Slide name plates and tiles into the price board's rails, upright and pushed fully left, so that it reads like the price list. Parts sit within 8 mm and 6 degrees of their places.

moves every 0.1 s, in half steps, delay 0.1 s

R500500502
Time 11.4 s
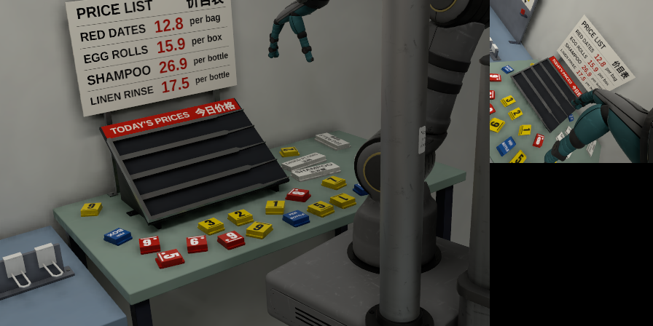C520 R516552553500600500433500574080t513490603i518589604m503590605e571520467

R504510511t500506501i500494501m500494500
R508524525500504500500t500511501i500489501m500488500
R517548547500506500500t500511501i500488501m500488500
R526570570500510500500t500511500i500490500m500488500
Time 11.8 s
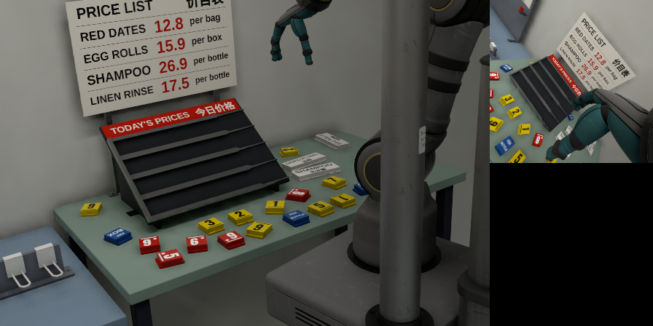C520 R516554554500600500433500574076t513495604i518583605m503584605e570520468

R532592590500512500500t500505500i500498500m500499500
R537604602502514500500t501516500i500491500m500496500
R538604600502512500500t500502500i500501500m500499500
R536596591502512500500t500511500i500494500m500495500
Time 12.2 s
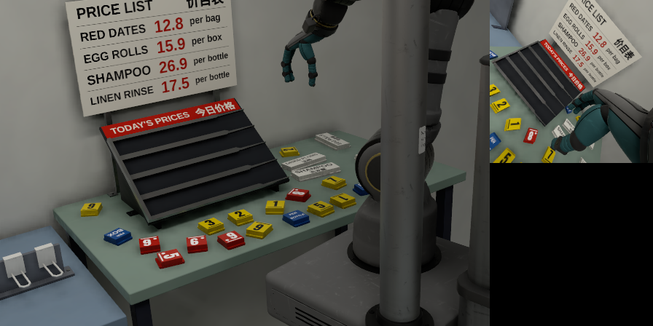C520 R521568567499600499438500578057t513506605i518574606m503576605e563517475

R532582582504512501500t499496500i500501500m500498500
R529570575504512499500
R531576577504510499500
R534592588504512499500
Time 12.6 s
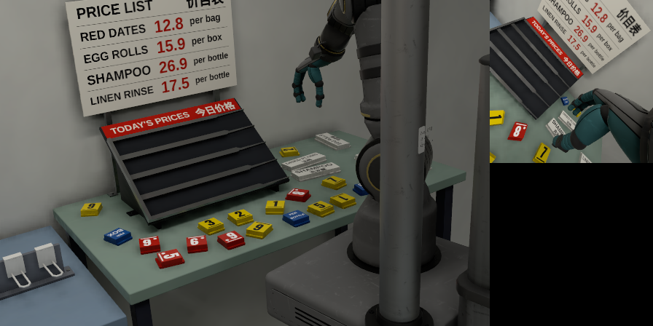C520 R527583581499600500443500582050t513509605i518572606m503573605e542517486

R538610598502512500500
R539618602501514502500
R539622602501514502500
R538622600501514502500
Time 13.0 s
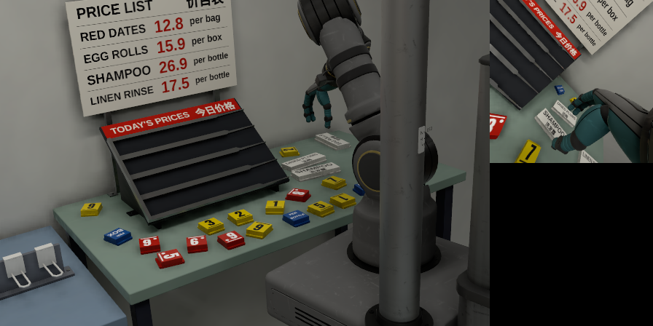C520 R534602599500600501450499586053t512507605i518572606m503573605e529527505

R536620591502512500500
R530614581504512501500e510592587
R522598563e511580566
R513578542502506500500
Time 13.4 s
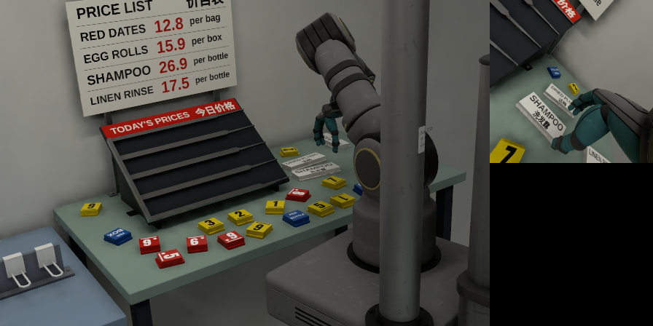C520 R539620613499600501455499589053t512507605i518572606m503573605e529543523

R507554522
R502532511502502500500
R501516504
hold
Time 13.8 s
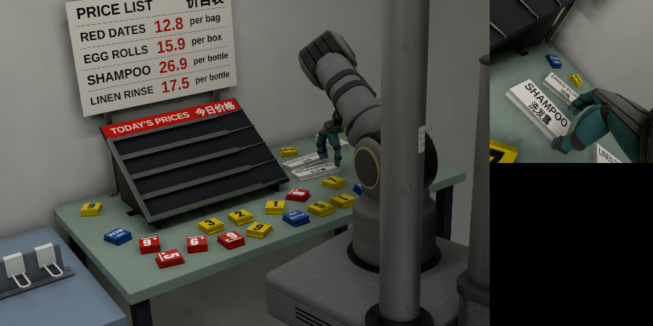C520 R541632619499600502458498591053t512507605i518572606m503573605e531551529

hold
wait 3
R498498501
hold
hold
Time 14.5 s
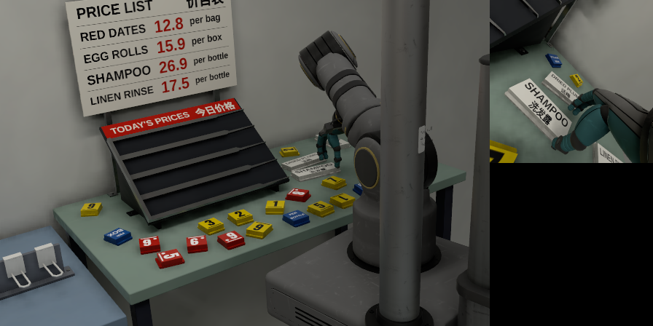C520 R541632619499600503458497591053t512507605i518572606m503573605e531552530

hold
R498512500t500502500i500498500m500497500
R498522500t500503500i500497500m500495500
R500524500m500495500
R500518500t500503500i500496500m500495500
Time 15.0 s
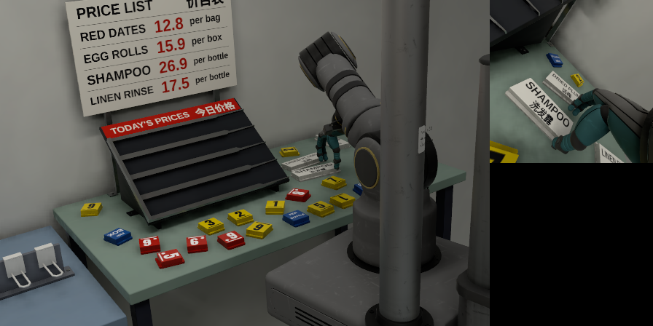C520 R541634619499600503458497591050t512508605i518571606m504571605e531552530

Rt500504500i500496500m500495500
Ri500496500m500495500
Rt500504500i500495500m500495500
Rt500504500i500495500m500499500
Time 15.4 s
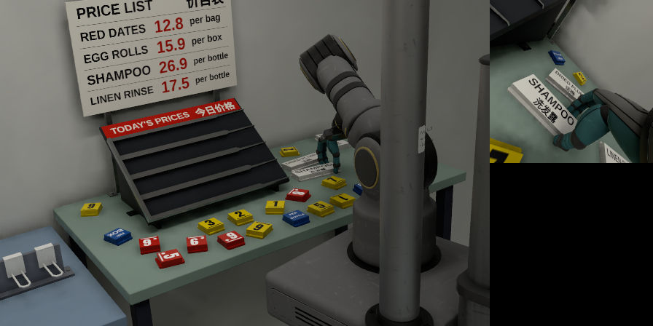C520 R541636619499600503458497591042t512511605i518567606m504565605e531553531

Rt500505500i500494500
Rt500500499i500494500
Rt501504499i500496499m500497499
Rt501513498i500491498m500495499
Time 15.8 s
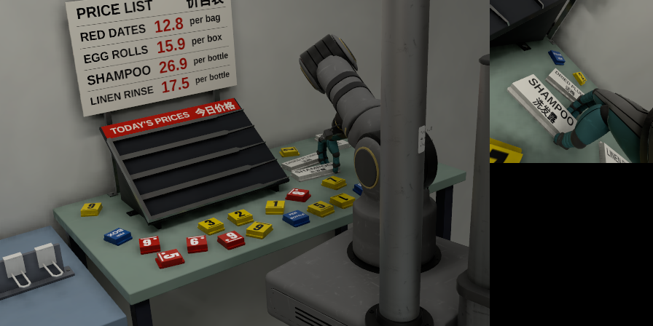C520 R541636619499600503458497591038t512513605i518563606m504564606e531553531

Rt502522496i500488497m500493498
R500500500t502522496
Rt502522495i499486496m500493498
Rm500492498
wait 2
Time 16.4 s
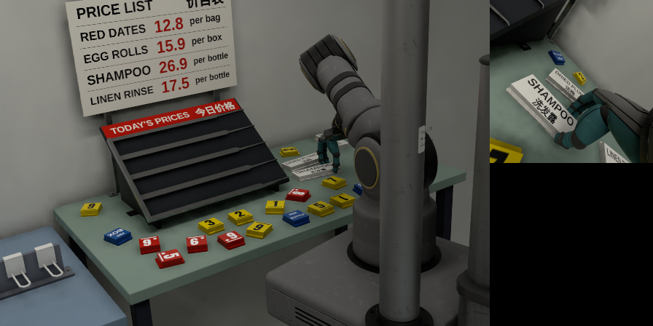C520 R541636619499600503458497591034t512514604i518561605m503562605e531553531

R500478500501500502500
R495452497505500505500
R480420487519496515500
R461400474533490526500e512420451
R442396466549484536500e518418443
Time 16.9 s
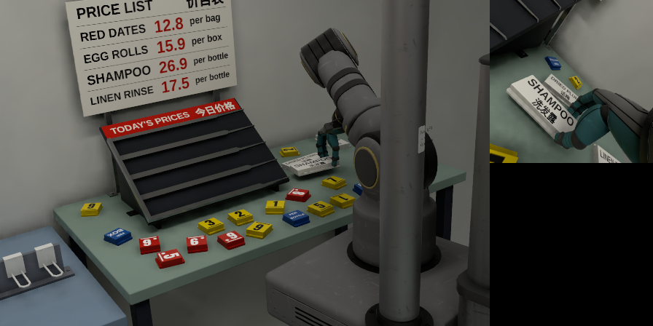C520 R541632619497600505458495591034t513514605i517561605m503562605e532549528

R431406463558482541500
R428438473559484537500
R436470485555486530500
R453500499537492519500
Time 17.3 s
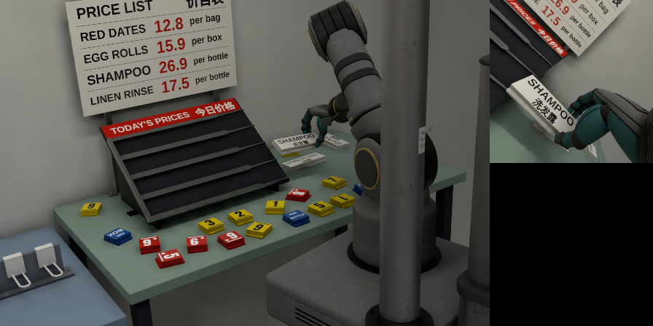C520 R528614614473590535455456578034t513514605i517561605m503561605e534537520

R474514506520496511500
R488514507
hold
hold
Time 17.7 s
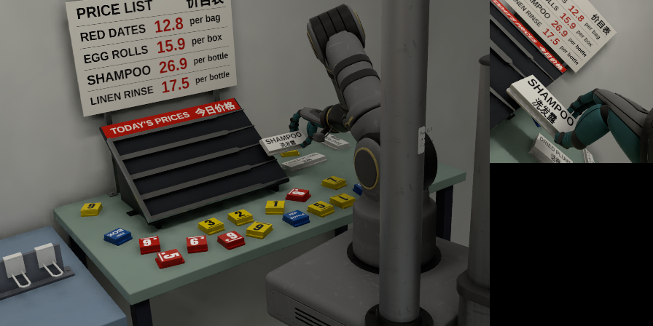C520 R522614614464580547457441568034t512514605i517561605m503561605e534539522

hold
R497506505500502498500
R493512511503502497500
R488514507506502493500
R486510499507502489500
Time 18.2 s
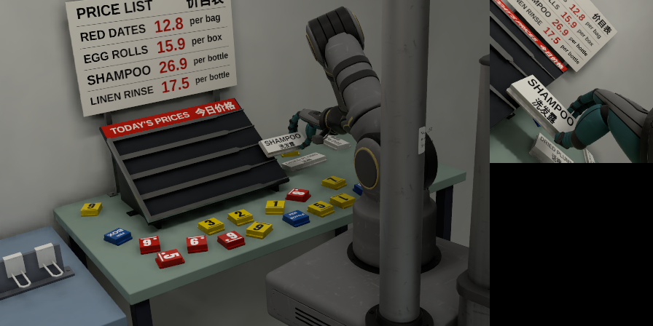C520 R521615615464580548457440568034t512514605i517561605m503561605e533540522

R479504487509502488500
R468500478507502487500
R458500471507502489500
R448502467
